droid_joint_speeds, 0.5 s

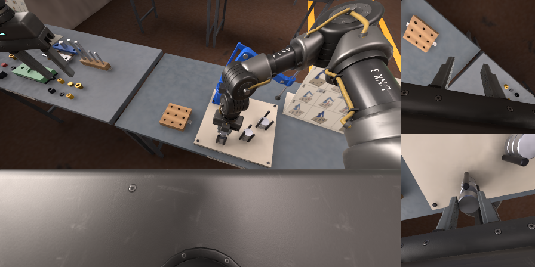R joints 93 13 -114 121 -68 -9 35, 391 -108 102, 0 0 -100, -33 -95 0, 34. L joints 151 49 -133 118 -80 35 -24, 420 389 402, 0 0 -100, -15 99 0, 48. Torso joints 808. Base. Head 0 64. Camera 112 0 657, 43 0 -90, 0 -100 0

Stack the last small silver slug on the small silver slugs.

[-0.09, -0.01, -0.04, -0.07, 0.03, -0.08, -0.06, 0.77, 0.00, 0.00, 0.00, 0.00, 0.00, 0.00, 0.00, 0.57, 0.000, 0.000, 0.000, 0.000, 0.00, 0.00]
